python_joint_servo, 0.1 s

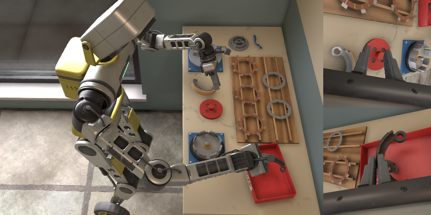R joints 73 26 -85 59 -84 31 -3, 675 -81 121, 54 55 -64, 51 -82 -27, 5. L joints 4 33 1 120 -127 86 28, 431 234 101, 44 -41 -80, 1 -89 46, 27. Torso joints 455. Base. Camera 483 -820 1435, -16 54 -82, 97 25 -2
right.servo_j([1.276, 0.449, -1.491, 1.023, -1.461, 0.548, -0.048])
right.gripper.move(0.005)
left.servo_j([0.071, 0.567, 0.021, 2.097, -2.218, 1.493, 0.482])
left.gripper.move(0.027)
torso.move(0.455)
base.move(0.000, 0.000, 0.000)

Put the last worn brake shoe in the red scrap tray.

right.servo_j([1.328, 0.429, -1.588, 0.978, -1.592, 0.565, 0.034])
right.gripper.move(0.000)
left.servo_j([0.075, 0.606, -0.065, 2.155, -2.334, 1.583, 0.540])
